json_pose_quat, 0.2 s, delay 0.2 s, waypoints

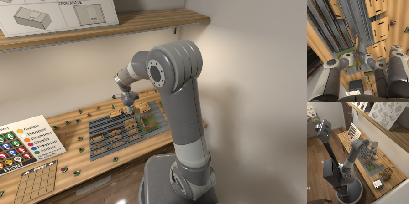R 507 266 993, 2 -1 -100, 100 -7 2, 0, tips 0 -13 175, 30 103 173, 0 9 178, -30 104 173. Base. Camera 17 151 1644, 64 -5 -77, -8 -100 0
{"arm": {"position": [0.507, 0.266, 0.993], "rotation": [0.012, 0.731, 0.682, 0.005], "gripper": 0.000, "thumb": [0.000, -0.013, 0.175], "index": [0.030, 0.103, 0.173], "middle": [0.000, 0.009, 0.178], "ring": [-0.030, 0.104, 0.173]}, "base": [0.000, 0.000, 0.000]}

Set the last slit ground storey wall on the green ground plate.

{"arm": {"position": [0.489, 0.177, 0.993], "rotation": [0.028, 0.905, 0.426, 0.003], "thumb": [0.000, 0.000, 0.170], "index": [0.030, 0.108, 0.170], "middle": [0.000, -0.010, 0.168], "ring": [-0.030, 0.109, 0.169]}}
